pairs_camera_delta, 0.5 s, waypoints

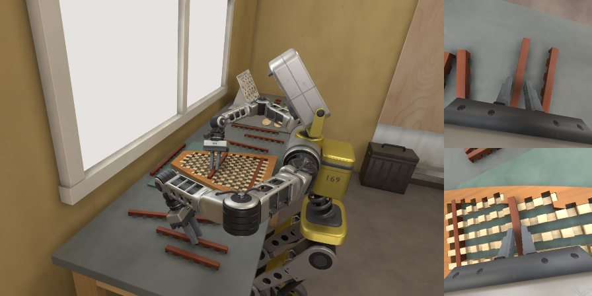R -34 88 1279, -8 99 -11, -95 -4 31, 15. L -82 283 899, 40 88 24, -31 38 -87, 25. Base. Camera 670, 8 -90 -42

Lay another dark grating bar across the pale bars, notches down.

R: position x=+1 y=+12 z=+5 rotation rx=+2.6 ry=-3.7 rz=+8.6 grip=-15 | L: position x=-1 y=+4 z=+2 rotation rx=+0.0 ry=+0.0 rz=-0.1 | base forward=+0 left=+0 turn_left=+0.0
